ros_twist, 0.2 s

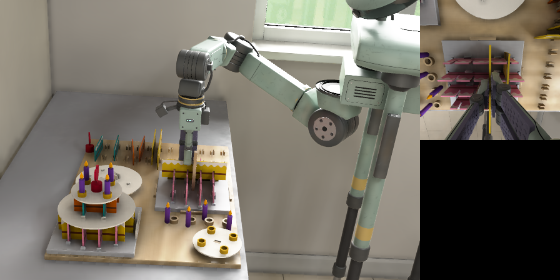R 587 235 908, 0 0 -100, 21 -98 -1, 2. Camera 336 1499 1570, 14 -89 -43, -98 -19 7

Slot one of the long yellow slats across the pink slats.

twist: {linear: {x: 0.004, y: 0.000, z: -0.023}, angular: {x: 0.00, y: 0.00, z: 0.00}}
gripper: {position: 0.000}
